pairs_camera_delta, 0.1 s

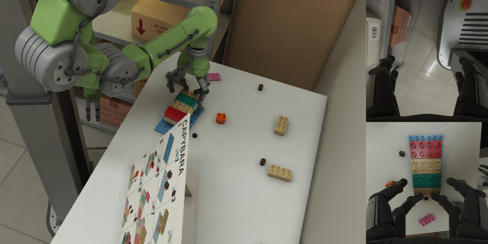R 18 -93 1255, -12 70 71, -88 -41 25, 80, tips 18 -48 147, 18 48 146, -18 16 146, -18 -16 146. L -368 -79 1667, -15 51 85, 7 86 -50, 126, tips 18 74 147, 18 -74 147, -18 -74 147, -18 74 147. Base. Camera 1815, 6 -61 -79

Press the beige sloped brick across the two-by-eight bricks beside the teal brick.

R: position x=-3 y=+11 z=+6 rotation rx=-0.3 ry=-0.2 rz=+0.1 grip=-1 thumb thumb_x=+0 thumb_y=-1 thumb_z=+0 index index_x=+0 index_y=+0 index_z=+0 middle middle_x=+0 middle_y=+0 middle_z=+1 ring ring_x=+0 ring_y=+0 ring_z=+1 | L: position x=+0 y=+0 z=+0 rotation rx=+0.0 ry=-0.1 rz=+0.1 | base forward=+0 left=+0 turn_left=+0.0
